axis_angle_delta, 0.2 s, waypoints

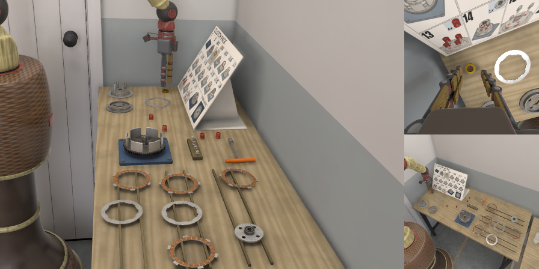R 598 329 875, 0 0 -100, -22 -97 0, 45. Base. Camera 556 -1539 1544, 10 89 -44, 99 -8 6

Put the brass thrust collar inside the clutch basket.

position: 0.0 -0.2 0.0
base: 0.0 0.0 0.0
